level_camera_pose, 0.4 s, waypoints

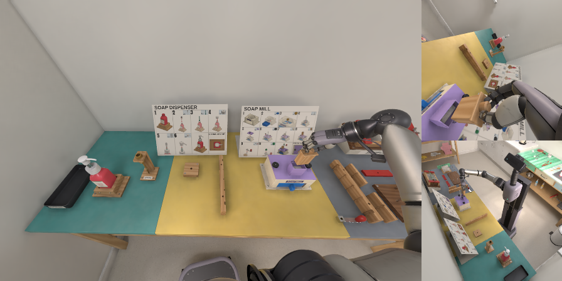R 381 407 346, 4 96 26, -98 -1 18, 14, tips 12 25 104, 20 52 106, 5 51 105, -9 36 47. Base. Head -12 46. Camera 683, 0 72 70, 100 0 0
R595602337504596526402499518014t500500500i500500500m500500500r500500500 B500500500 E500500

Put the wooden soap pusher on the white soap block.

R597608339508596527404500527000t501513496i499492498m500494498r500499500
